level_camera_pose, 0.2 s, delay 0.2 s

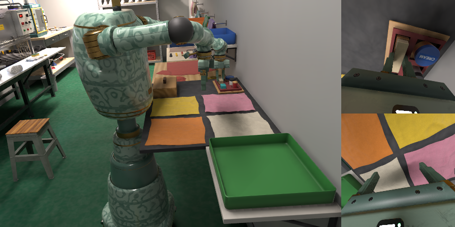R 132 414 1213, 0 100 0, 18 0 98, 110. L 279 540 1647, 0 100 -9, 100 0 1, 23. Base. Camera 583, -3 42 91, 100 7 0
R533603553500600500518500598110 L570635662500600491600500501023 B500500500

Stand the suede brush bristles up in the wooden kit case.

L570635662500600491600500501033
